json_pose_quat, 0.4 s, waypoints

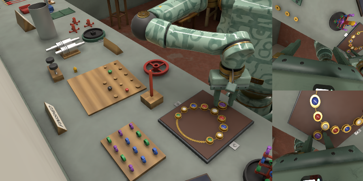R 362 -56 900, 1 0 -100, 51 -86 0, 37. L 457 242 1087, 0 0 -100, 0 -100 0, 110. Base. Camera 944 49 1450, -58 -47 -66, -57 82 -8
{"right": {"position": [0.362, -0.056, 0.900], "rotation": [0.000, -0.964, -0.265, -0.003], "gripper": 0.037}, "left": {"position": [0.457, 0.242, 1.087], "rotation": [0.000, -1.000, 0.000, 0.001], "gripper": 0.110}, "base": [0.000, 0.000, 0.000]}

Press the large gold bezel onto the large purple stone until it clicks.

{"right": {"position": [0.362, -0.057, 0.903], "rotation": [0.000, -0.964, -0.265, -0.002]}}
